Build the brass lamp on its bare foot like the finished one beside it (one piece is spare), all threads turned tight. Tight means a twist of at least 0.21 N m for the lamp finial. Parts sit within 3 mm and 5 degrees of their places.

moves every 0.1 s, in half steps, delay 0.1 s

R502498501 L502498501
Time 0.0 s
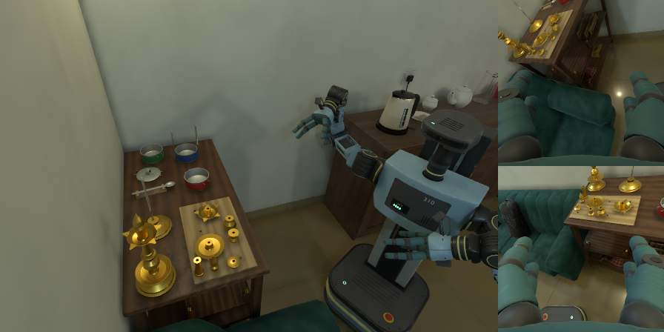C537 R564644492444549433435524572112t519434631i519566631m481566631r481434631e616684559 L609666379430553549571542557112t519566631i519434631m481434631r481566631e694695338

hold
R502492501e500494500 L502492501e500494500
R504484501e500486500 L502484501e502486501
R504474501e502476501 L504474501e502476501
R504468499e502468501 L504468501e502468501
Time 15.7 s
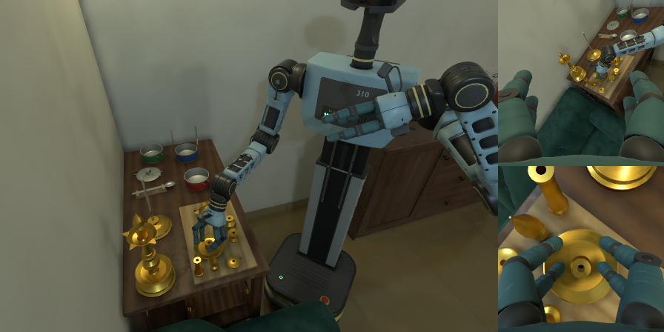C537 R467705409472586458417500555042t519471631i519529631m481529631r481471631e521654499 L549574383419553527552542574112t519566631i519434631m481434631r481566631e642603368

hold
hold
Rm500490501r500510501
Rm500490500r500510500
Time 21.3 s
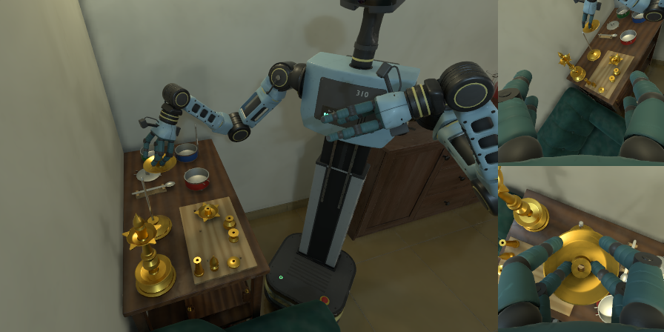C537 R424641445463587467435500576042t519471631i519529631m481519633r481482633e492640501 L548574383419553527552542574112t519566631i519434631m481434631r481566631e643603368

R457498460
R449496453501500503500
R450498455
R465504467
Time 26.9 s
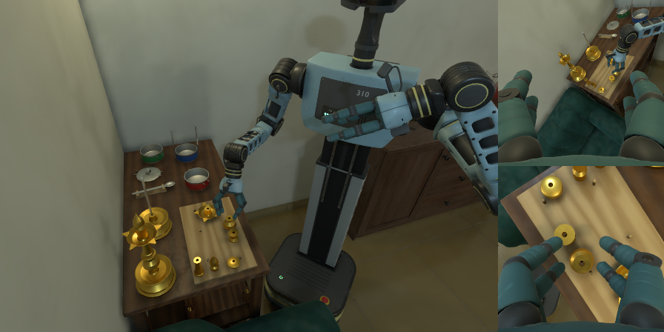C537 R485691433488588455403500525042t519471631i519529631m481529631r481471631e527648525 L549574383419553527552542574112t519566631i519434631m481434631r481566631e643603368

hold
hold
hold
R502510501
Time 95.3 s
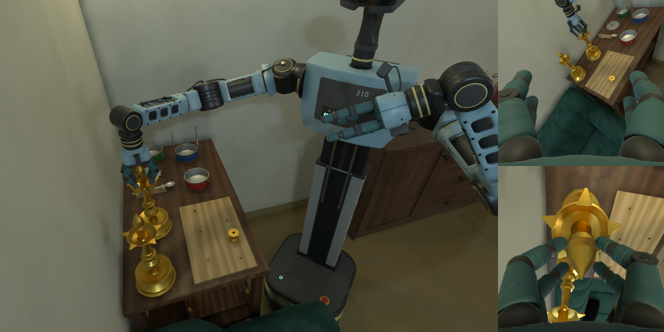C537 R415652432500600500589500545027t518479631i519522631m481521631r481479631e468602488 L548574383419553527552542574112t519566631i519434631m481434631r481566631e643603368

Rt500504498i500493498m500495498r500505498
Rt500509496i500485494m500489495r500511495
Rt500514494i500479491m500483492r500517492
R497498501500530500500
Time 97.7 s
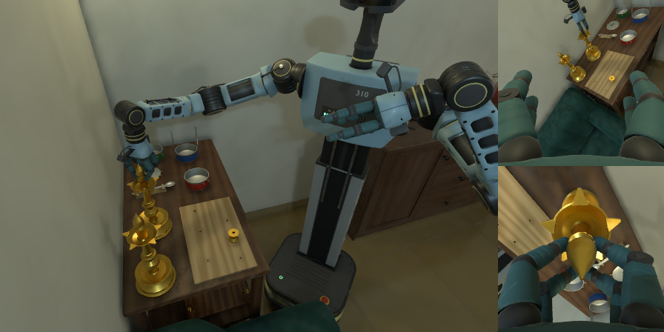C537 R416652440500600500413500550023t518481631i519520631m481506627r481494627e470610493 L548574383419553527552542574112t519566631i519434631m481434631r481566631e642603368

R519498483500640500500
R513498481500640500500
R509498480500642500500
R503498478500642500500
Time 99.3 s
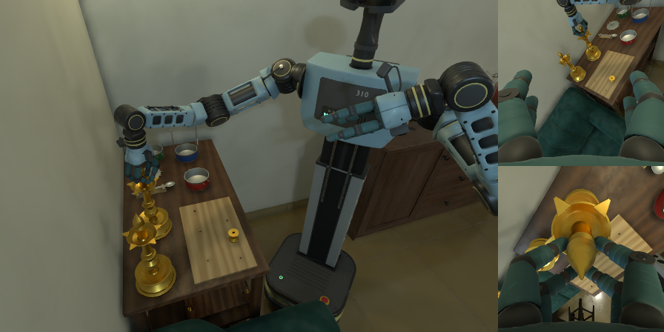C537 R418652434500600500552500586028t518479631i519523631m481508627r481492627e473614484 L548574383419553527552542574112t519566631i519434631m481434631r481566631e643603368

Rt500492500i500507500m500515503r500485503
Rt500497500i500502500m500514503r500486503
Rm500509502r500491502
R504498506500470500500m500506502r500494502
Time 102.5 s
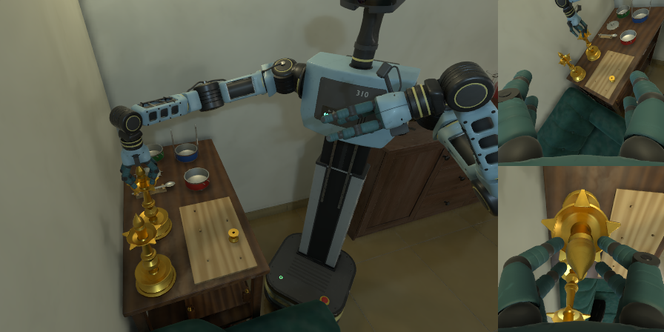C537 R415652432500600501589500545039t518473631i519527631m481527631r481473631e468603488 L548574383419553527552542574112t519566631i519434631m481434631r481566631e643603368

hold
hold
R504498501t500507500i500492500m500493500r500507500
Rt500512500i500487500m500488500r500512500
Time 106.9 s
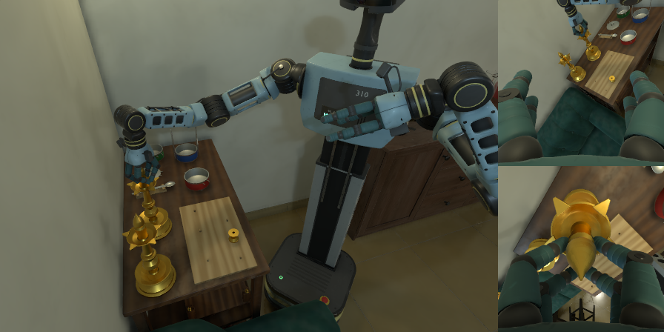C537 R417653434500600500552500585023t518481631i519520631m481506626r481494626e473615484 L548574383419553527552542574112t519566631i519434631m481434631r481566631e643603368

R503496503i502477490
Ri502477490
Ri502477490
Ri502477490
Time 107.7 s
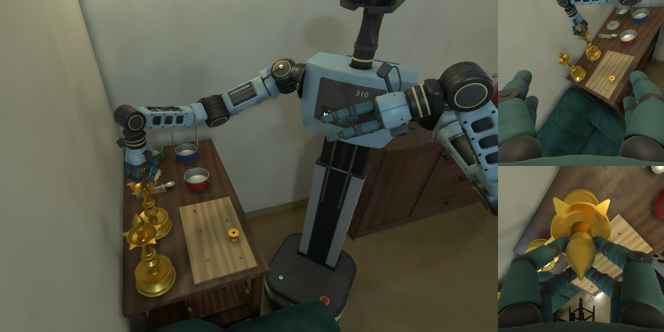C537 R417652434500600500552500585023t518480631i519520631m481506626r481494626e473615484 L548574383419553527552542574112t519566631i519434631m481434631r481566631e643603368

Rt500499500i500501500m500501500r500499500
Rt500498500i500503500m500502500r500498500
Rt500496499i500504499m500504500r500496500
Rt500493499i500507499m500512502r500487502
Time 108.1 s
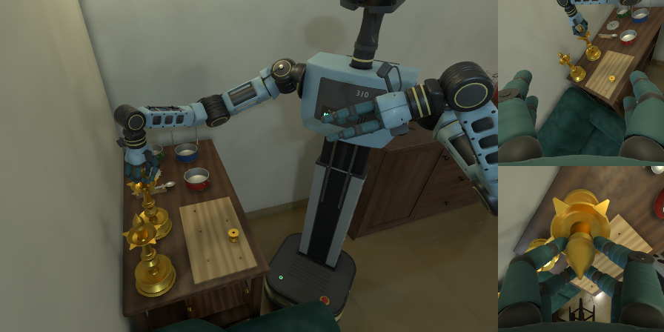C537 R417652434500600500552500585029t518477631i519522631m481508627r481492627e473615484 L549574383419553527552542574112t519566631i519434631m481434631r481566631e643603368

R502498501t500493500i500505500m500515503r500485503
Rt500498500m500514503r500486503
Rm500510502r500491502
R504498506500468500500m500506502r500494502
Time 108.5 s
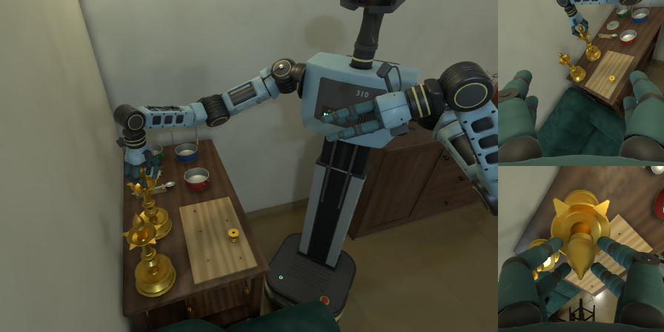C537 R417652434500600500552500585039t518472631i519527631m481522630r481478630e473615484 L548574383419553527552542574112t519566631i519434631m481434631r481566631e643603368

R508498513500422500500
R507498522500382500500m500502501
R506498525500364500500e490488535
R500498525500358500500e489482532
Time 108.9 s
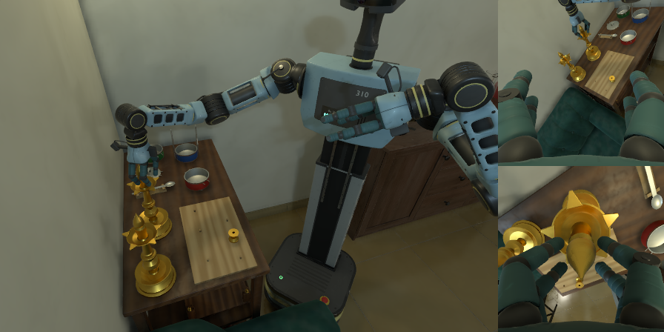C537 R418652437500600500494500600038t518473631i519527631m481527631r481474631e472614489 L549574383419553527552542574112t519566631i519434631m481434631r481566631e643603368

R497498522500358500500
R492498518498358499500
R488498517498358499500
R483498513500358500500
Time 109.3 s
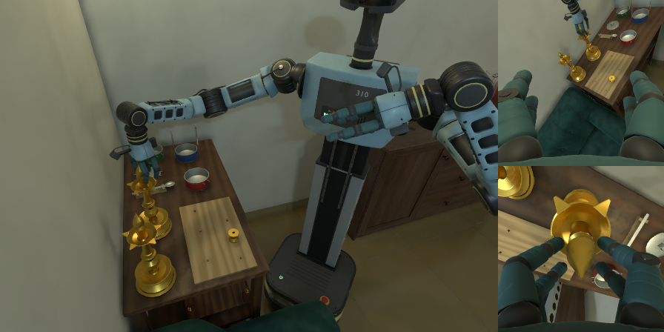C537 R417652440500600500426500567038t518473631i519527631m481527631r481473631e470612493 L548574383419553527552542574112t519566631i519434631m481434631r481566631e643603368

R482498509500358500500
R480496504500358500500
R481496500500358500500
R483498494500358500500
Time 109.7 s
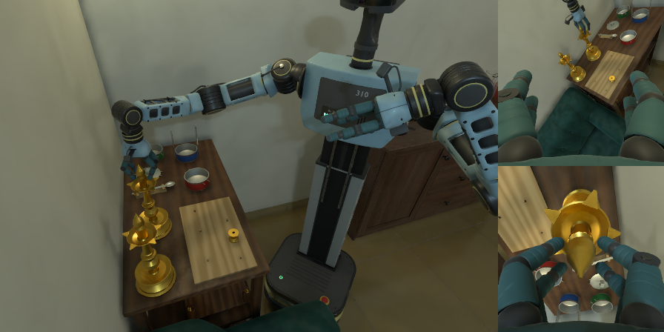C537 R412652441500600500403500474038t518473631i519527631m481527631r481473631e469607492 L548574383419553527552542574112t519566631i519434631m481434631r481566631e643603368

R485498488499358502500
R488498485499358502500
R491498482500358500500
R496498482500358500500
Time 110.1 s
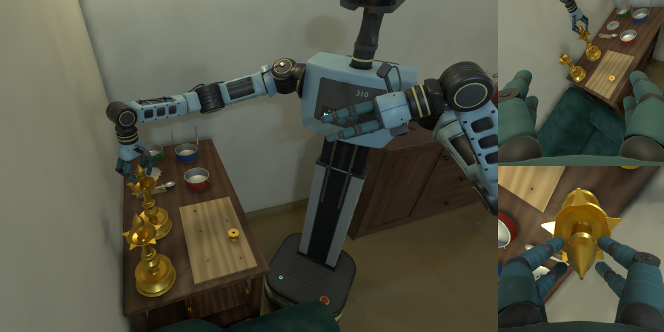C537 R409652439500600500449500414038t518473631i519527631m481527631r481473631e469605488 L548574383419553527552542574112t519566631i519434631m481434631r481566631e643603367

R501498479500358500500
R505496479499358502500
R510496478499358502500
R515498482499358502500
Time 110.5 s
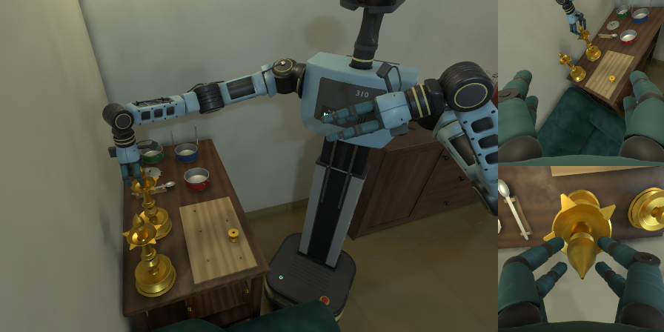C537 R409652434500600500545500411038t518473631i519527631m481527631r481473631e469603483 L548574383419553527552542574112t519566631i519434631m481434631r481566631e643603368

R520498486500358500500e498492499
R522498491500358500500
R525498494500358500500
R526498498500358500500
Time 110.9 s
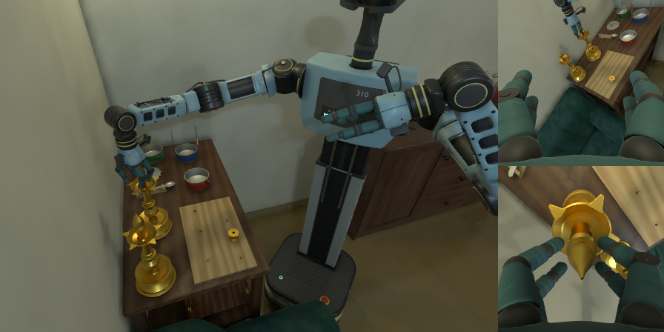C537 R412652432500600500598500479038t518473631i519527631m481527631r481473631e468602485 L548574383419553527552542574112t519566631i519434631m481434631r481566631e643603368

R527498503500360500500
R521498505500390500500
R513498505500436500500
hold
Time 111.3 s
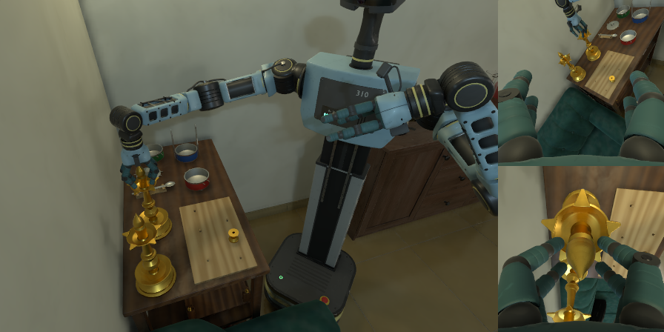C537 R415652432500600500590500544038t518473631i519527631m481527631r481473631e468602488 L548574383419553527552542574112t519566631i519434631m481434631r481566631e643603368

hold
hold
Ri500499500m500499500r500501500
Rt500511501i500488500m500488500r500512500
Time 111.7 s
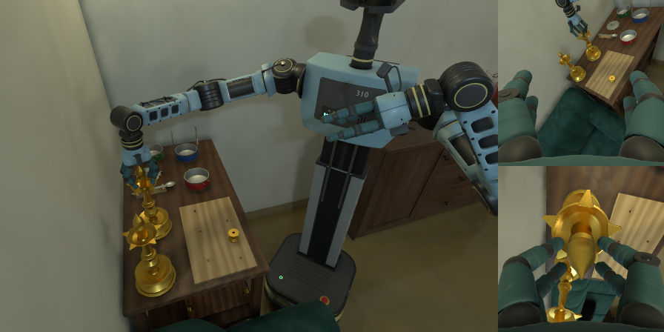C537 R416652432500600500587500549038t518473631i519527631m481527631r481474631e468602489 L548574383419553527552542574112t519566631i519434631m481434631r481566631e643603368

hold
Rt500511500i500489500m500492500r500507500
Rt500502498i500494497m500496498r500504498
Rt500507496i500486494m500490495r500510495
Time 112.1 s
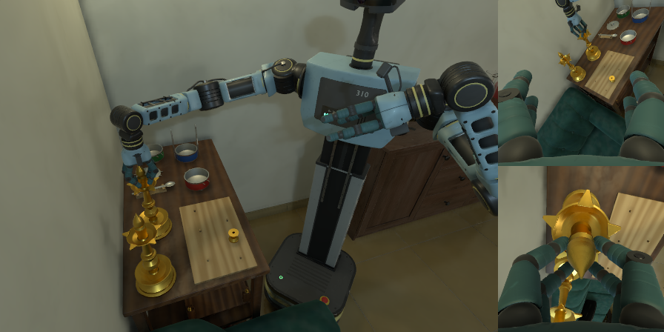C537 R416652432500600500587500549025t518480632i519521632m481517631r481483631e468602489 L549574383419553527552542574112t519566631i519434631m481434631r481566631e643603368

Rt500512494i500478490m500483492r500517492
R497498501500532500500i500479491m500486493
R490498499500578500500t500514495i500477491m500490496r500511496
R484498499500618500500r500508497
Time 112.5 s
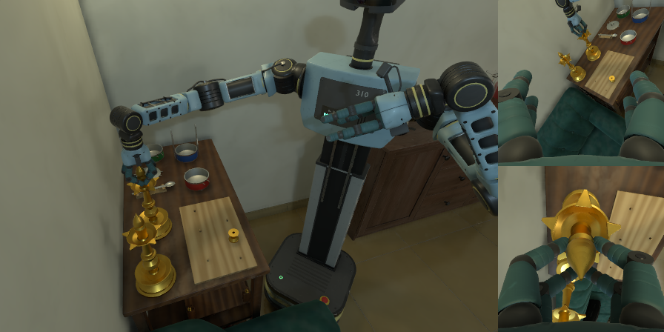C537 R415652432500600500595500531023t518481630i519520631m481506626r481494626e468603487 L549574383419553527552542574112t519566631i519434631m481434631r481566631e643603368

R480498502500636500500
R481498506500642500500
R483498511499642502500
R486498516499642502500
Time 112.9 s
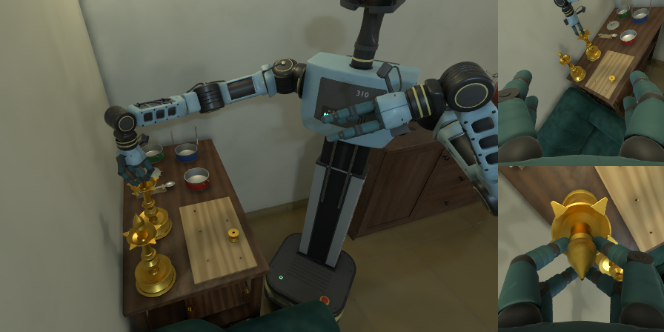C537 R411652432501600500591499458023t518481630i519520631m481506627r481494627e469602483 L549574383419553527552542574112t519566631i519434631m481434631r481566631e643603368

R489498519500642500500e499494497
R492498523500642500500
R496496524502642501500
R502498524502642501500
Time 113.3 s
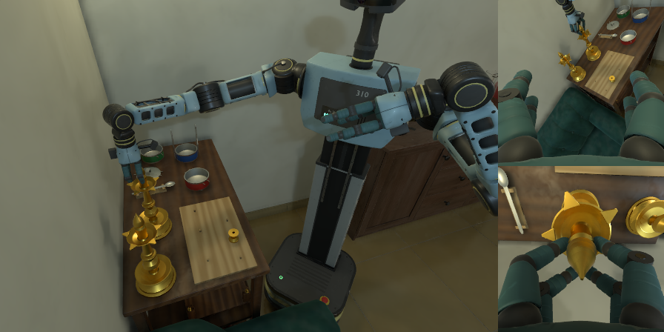C537 R409652436500600500514500401023t518481630i519520631m481506627r481494627e469602484 L549574383419553527552542574112t519566631i519434631m481434631r481566631e643603368

R507498523500642500500
R513498524500642500500
R516498520500642500500
R519498517500642500500
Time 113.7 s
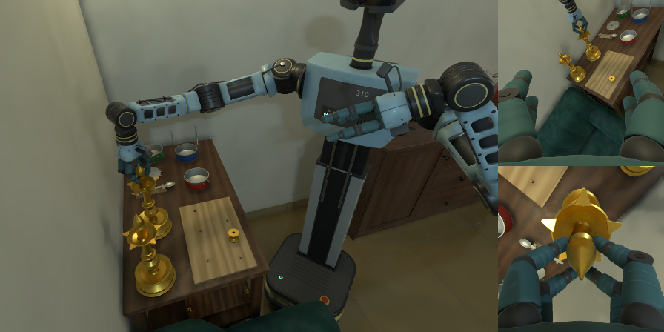C537 R410652440500600500432500427023t518481630i519520631m481506627r481494627e469605489 L548574383419553527552542574112t519566631i519434631m481434631r481566631e643603368

R523496512500642500500
R525496509500642500500
R527498503498642499500e504514514
R526498498498642499500
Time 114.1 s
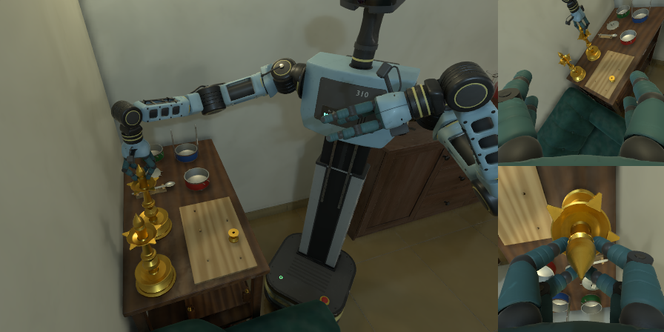C537 R413652441500600500400500495023t518480630i519520631m481506627r481494627e469608492 L548574383419553527552542574112t519566631i519434631m481434631r481566631e643603368

R525498494500642500500
R523498489501642498500
R518498485500642500500
R515498482500642500500
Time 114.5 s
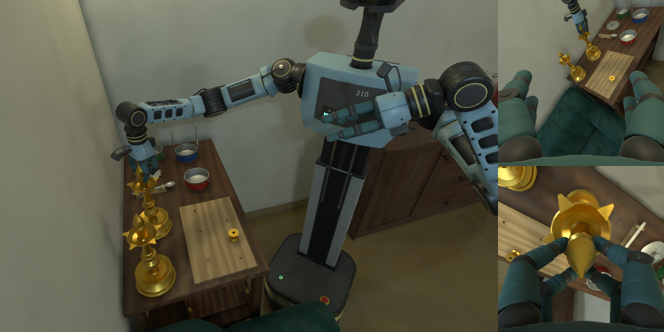C537 R417653439500600500442500581023t518480630i519520631m481506627r481494627e471612492 L548574383419553527552542574112t519566631i519434631m481434631r481566631e643603368

R511498481500642500500
R505498480500642500500e507508467
R499496478500642500500e509504463
R499496485499612502500e504502470
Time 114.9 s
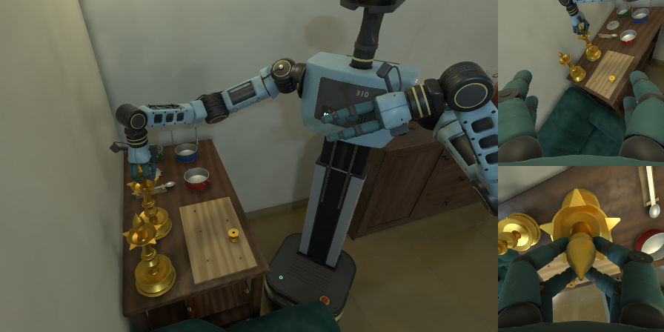C537 R418653436500600500515500599023t518480630i519520631m481506627r481494627e472614488 L548574383419553527552542574112t519566631i519434631m481434631r481566631e643603368

R501498492499564502500
hold
hold
R504496501500500500500
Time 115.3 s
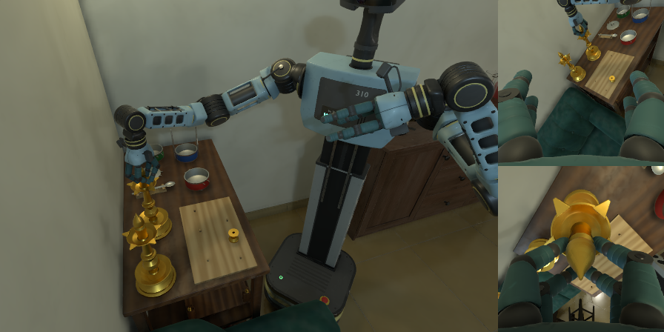C537 R417653434500600500552500585023t518480630i519520631m481506627r481494627e473615485 L548574383419553527552542574112t519566631i519434631m481434631r481566631e643603368

hold
hold
Rt501513496
Rt500506498i500489496m500496498r500503498
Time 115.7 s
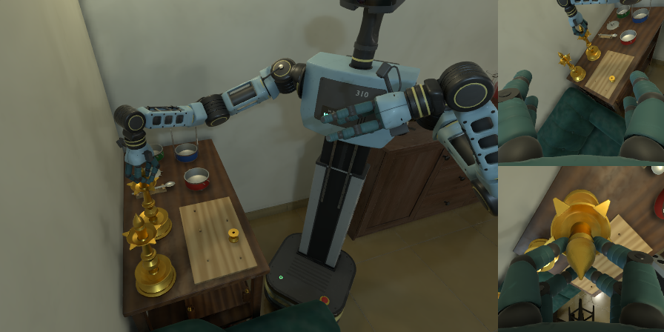C537 R417653434500600500552500586023t518480630i519520631m481506627r481494627e473614485 L548574383419553527552542574112t519566631i519434631m481434631r481566631e643603368

Rt499500500i500501500m500501500r500499500
Rt500498500i500503500m500502500r500498500
Rt500496500i500504500m500504500r500496500
Rt500492500i500507500m500513502r500486502
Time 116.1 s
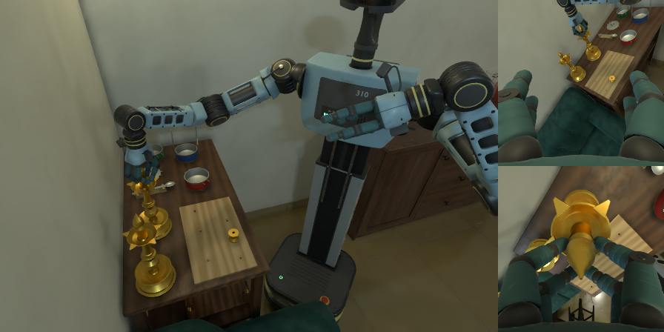C537 R417652434500600500552500586028t518478631i519522631m481508627r481492627e473614485 L548574383419553527552542574112t519566631i519434631m481434631r481566631e643603368

Rt500493500i500505500m500515503r500484503
Rt500498500i500503500m500514503r500486503
Rm500509502r500491502
R504498506500470500500m500506501
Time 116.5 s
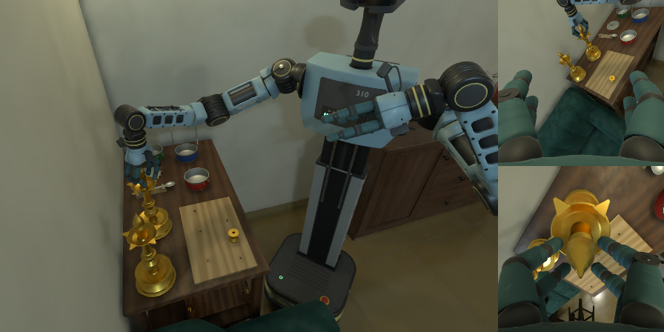C537 R417652434500600500552500586039t518472631i519527631m481522630r481477630e473614485 L549574383419553527552542574112t519566631i519434631m481434631r481566631e643603368

R506498513500422500500r500497501
R507498522500382500500m500502501
R504498525500364500500
R500500525500358500500r500499500
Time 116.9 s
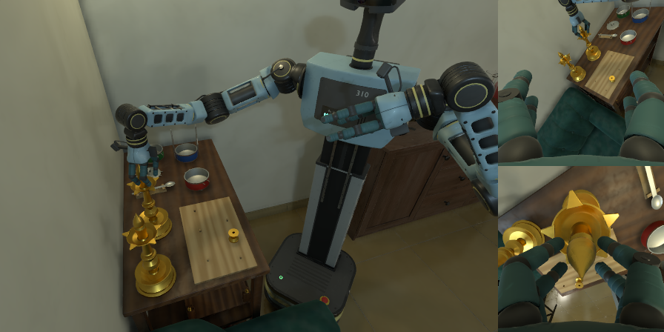C537 R418652436500600500505500600038t518473631i519527631m481527631r481474631e472614488 L549574383419553527552542574112t519566631i519434631m481434631r481566631e643603368

R495498521500358500500
R491498520500358500500
R488498517500358500500
R485498514498358499500
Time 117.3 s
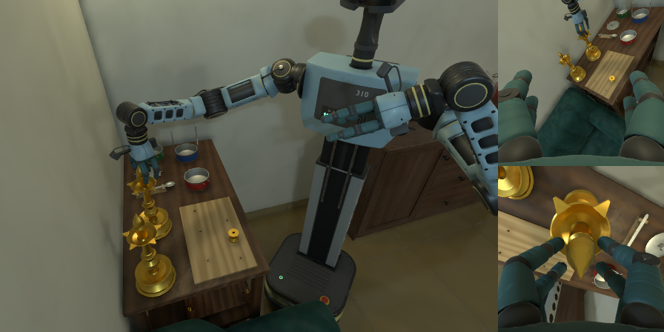C537 R416652440500600500426499567038t518473631i519527631m481527631r481473631e471612492 L548574383419553527552542574112t519566631i519434631m481434631r481566631e643603368

R482498509500358500500
R482498504500358500500
R480498497500358500500
R481496493500358500500
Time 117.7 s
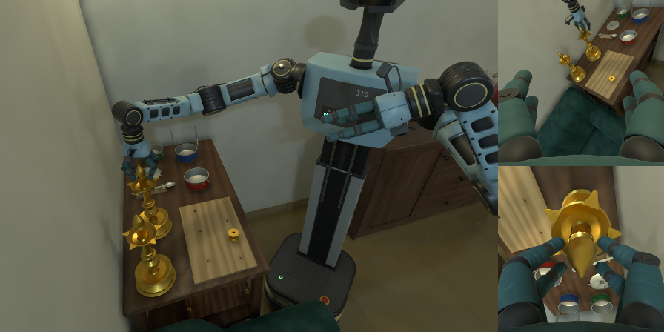C537 R413653441500600500401500484038t518473631i519527631m481527631r481473631e469609493 L548574383419553527552542574112t519566631i519434631m481434631r481566631e643603368

R485498488500358500500
R488498485499358502500
R491498482499358502500
R496496480499358502500
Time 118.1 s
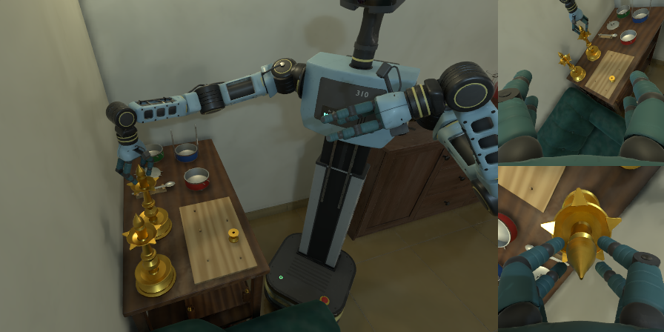C537 R409653439500600500450500414038t518473631i519527631m481527631r481473631e469605488 L548574383419553527552542574112t519566631i519434631m481434631r481566631e643603368

R501496479500358500500
R505496479500358500500e502482477
R511498481500358500500e500486483
R515498482499358502500e500492494
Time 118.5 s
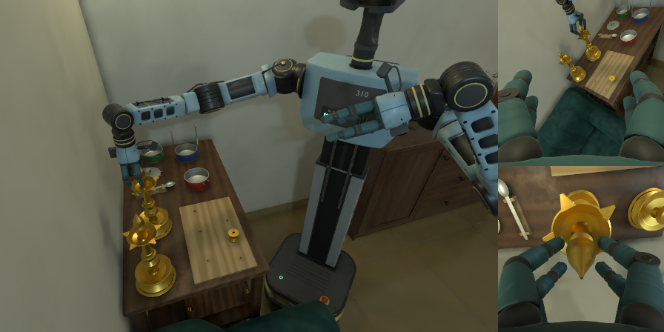C537 R409652435501600500535500406038t518473631i519527631m481527631r481473631e469603483 L548574383419553527552542574112t519566631i519434631m481434631r481566631e643603368

R520498486499358502500
R522498491500358500500
R525498494500358500500
R526498498500358500500
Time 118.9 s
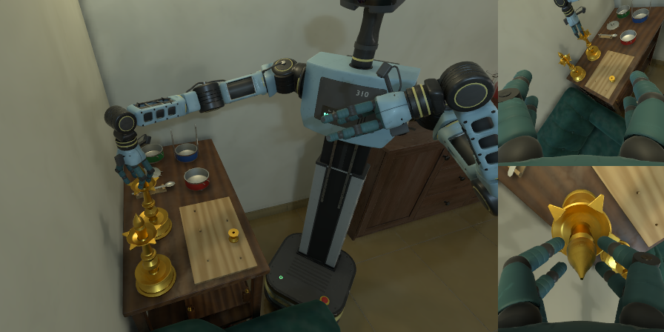C537 R412652432500600500595500468038t518473631i519527631m481527631r481473631e469602484 L548574383419553527552542574112t519566631i519434631m481434631r481566631e643603368

R526498505500358500500
R521498505500390500500
R513498505500438500500
hold
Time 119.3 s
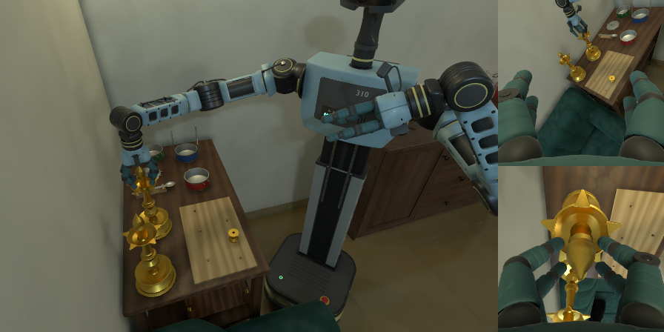C537 R415652432500600500590500544038t518473631i519527631m481527631r481473631e468603488 L548574383419553527552542574112t519566631i519434631m481434631r481566631e643603368

hold
R502498501500500500500
hold
hold
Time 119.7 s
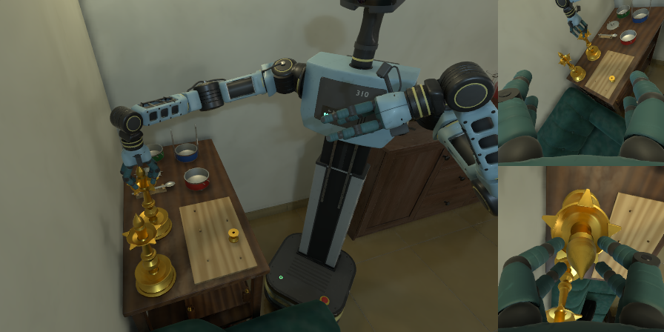C537 R415652432500600500587500549038t518473631i519527631m481527631r481473631e468603488 L548574383419553527552542574112t519566631i519434631m481434631r481566631e643603368

Ri500498500m500498500r500501500
Rt501511500i500488500m500488500r500512500
Ri500488500m500488500
R504498501i500492500m500495500r500508500
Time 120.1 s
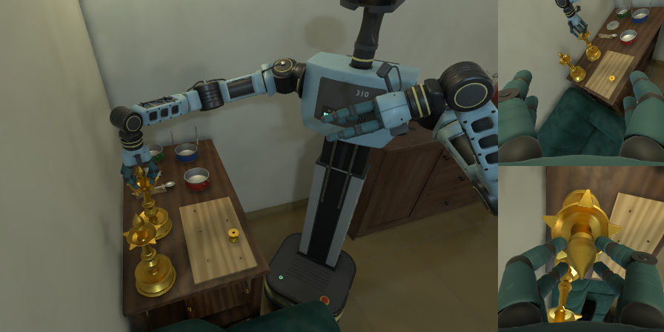C537 R415652432500600500587500549027t518478631i519522632m481521631r481478631e468603488 L548574383419553527552542574112t519566631i519434631m481434631r481566631e643603368

Rt500501499i500493497m500496498r500503498
Rt500506497i500485494m500489495r500509496
Rt500511494i500478490m500483491r500516492
R498498499500530500500t500512495i500480491m500486493r500513494
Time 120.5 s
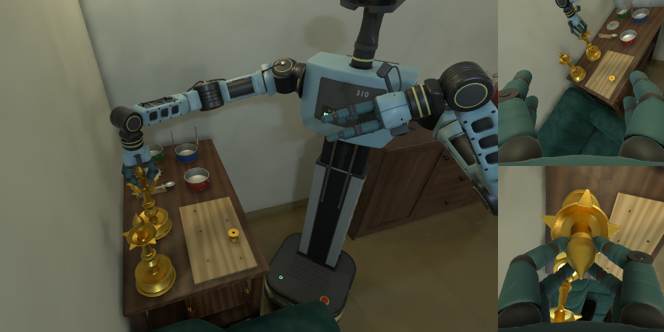C537 R416653432500600500587500549024t519480631i519520631m481512629r481487629e468603488 L549574383419553527552542574112t519566631i519434631m481434631r481566631e643603368

R490498499500576500500t500514495i500477491m500489495r500511495
R484496499500616500500i500478491m500493498r500507497
R480496502499632502500t500514496
R481498506499636502500i500477491
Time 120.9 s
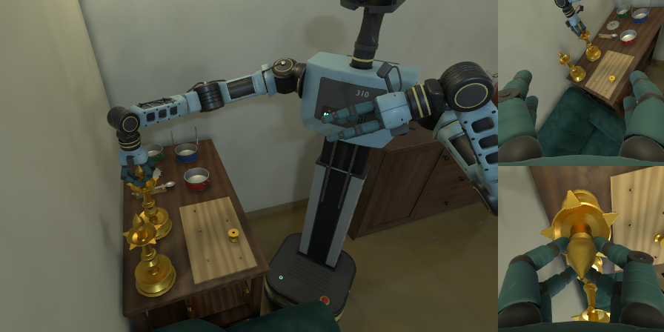C537 R413653432501600500600499492023t519481630i519520631m481505626r481493626e469603485 L549574383419553527552542574112t519566631i519434631m481434631r481566631e643603368

R483498511499638502500
R487498514500638500500e500492487
R488498517500638500500
R493498521500638500500
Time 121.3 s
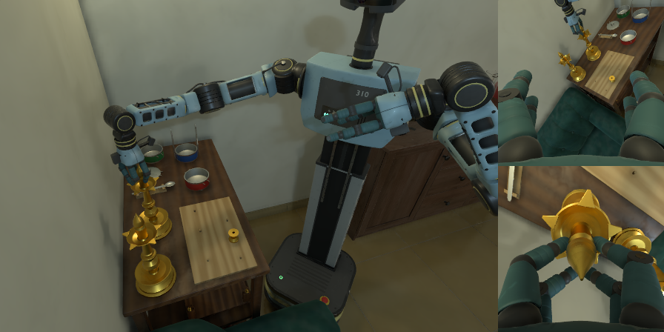C537 R410653433500600500567500426023t519481630i519520631m481505626r481493626e469602483 L548574383419553527552542574112t519566631i519434631m481434631r481566631e643603368

R497498522500638500500
R502498524500638500500
R507498523500638500500
R511498523500640500500
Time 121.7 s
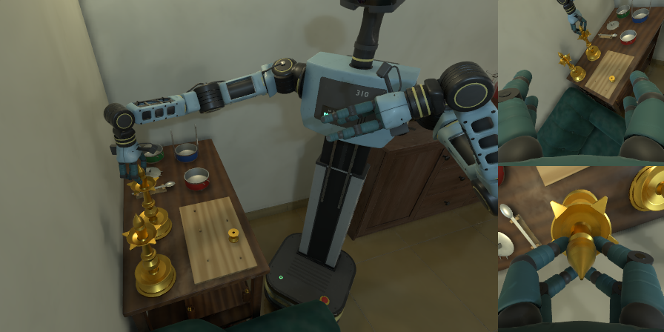C537 R409653437500600500487500401023t519481630i519520631m481505626r481493626e469603485 L548574383419553527552542574112t519566631i519434631m481434631r481566631e643603368

R514498520501640498500
R519498517501638498500e501512522
R521498514500638500500e500512523
R524498510500638500500
